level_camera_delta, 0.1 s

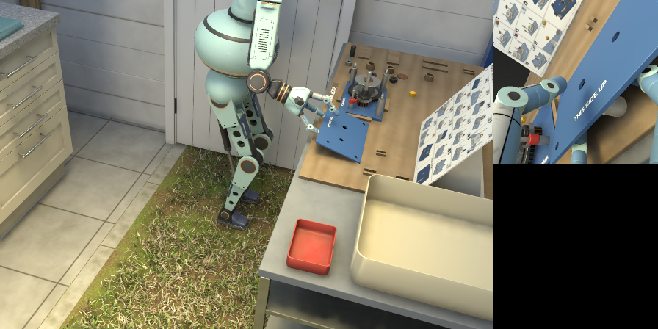R 327 847 1425, 92 29 -26, -28 96 8, 71, tips 0 -19 149, 45 32 147, -46 33 147. Base. Camera 1755, 5 59 80, 100 -8 0

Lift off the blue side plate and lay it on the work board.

R481496505500500499499t500502499i504494499m496494499 B500500500
